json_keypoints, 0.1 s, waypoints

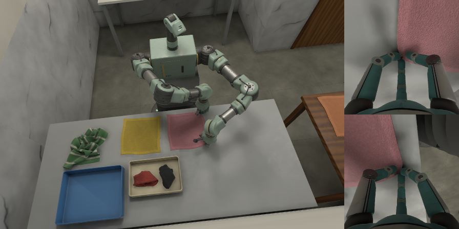R 297 154 816, 2 -2 -100, -70 71 -3, 8, tips 0 -21 146, 5 3 148, -9 5 148. L 522 157 815, -2 -2 -100, -71 -70 3, 12, tips 0 20 146, 9 -6 147, -10 -6 147. Base. Camera 955 -42 2029, -48 0 -88, 9 99 -5
{"right": {"points": [294.9, 157.2, 936.2, 307.3, 144.4, 816.7, 287.4, 164.5, 815.8], "thumb": [0.0, -20.8, 146.4], "index": [4.6, 2.9, 147.9], "middle": [-9.2, 4.5, 147.8]}, "left": {"points": [524.2, 159.5, 935.0, 510.4, 145.9, 815.5, 533.1, 168.2, 814.6], "thumb": [0.0, 19.7, 145.7], "index": [9.4, -5.6, 146.7], "middle": [-9.5, -5.7, 146.7]}, "base": [0.0, 0.0, 0.000]}

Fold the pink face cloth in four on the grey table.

{"right": {"points": [296.0, 156.3, 933.4, 305.5, 146.1, 813.8, 291.4, 160.3, 813.1], "thumb": [0.0, -21.8, 146.3], "index": [0.3, 0.1, 146.6], "middle": [-3.1, 2.0, 146.6]}, "left": {"points": [523.5, 158.7, 931.5, 510.2, 146.2, 812.0, 531.2, 166.8, 811.1], "thumb": [0.0, 22.6, 146.9], "index": [6.3, -3.3, 146.7], "middle": [-6.5, -3.3, 146.7]}, "base": [0.0, 0.4, 0.000]}
